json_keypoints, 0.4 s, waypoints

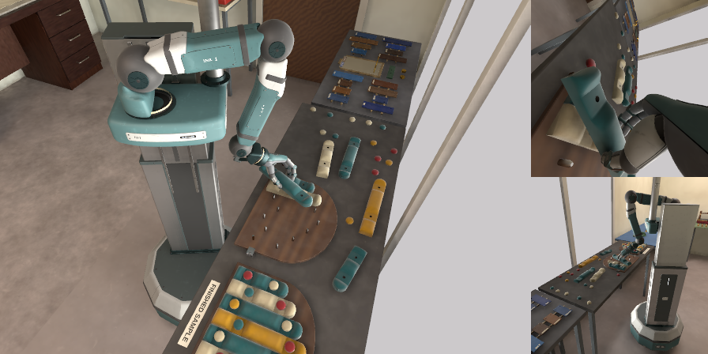R 44 396 82, 40 36 -84, -62 78 4, 39, tips 15 20 124, 22 75 125, 4 72 125. Base. Camera 843 256 997, -67 6 -74, 6 100 2
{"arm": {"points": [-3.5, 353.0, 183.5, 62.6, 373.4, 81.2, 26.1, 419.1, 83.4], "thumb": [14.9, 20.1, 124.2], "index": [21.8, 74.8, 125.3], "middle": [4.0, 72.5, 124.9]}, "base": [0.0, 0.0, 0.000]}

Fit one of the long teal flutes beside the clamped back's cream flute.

{"arm": {"points": [-7.8, 352.9, 183.1, 54.0, 379.3, 81.4, 26.7, 413.3, 83.0], "thumb": [16.7, 38.0, 120.2], "index": [21.0, 60.5, 122.3], "middle": [4.0, 67.9, 123.8]}, "base": [14.7, -0.2, 0.002]}
